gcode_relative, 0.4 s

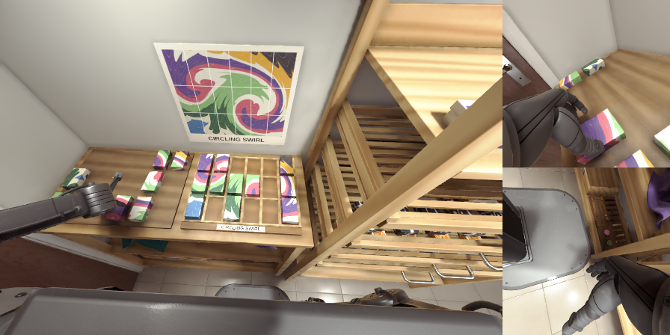R 82 -216 513, -49 -34 -80, 66 46 -60, 81, tips 13 -10 103, 18 89 104, 3 90 105, -11 90 102, -24 88 86. L 378 480 916, 27 -1 -96, -6 -100 0, 35, tips 13 -7 105, 13 -71 105, 5 -37 62, -8 -34 55, -18 -33 50. Base. Camera 125 5 1488, 60 3 -80, 5 -100 0

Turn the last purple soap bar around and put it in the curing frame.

T2 G91 G1 X-0.5 Y-4.0 Z-14.7 A0.0 B0.0 C0.0 S40.3
T2 M100 (thumb) 0.0 2.1 0.0
T2 M100 (index) 0.0 -2.0 0.0
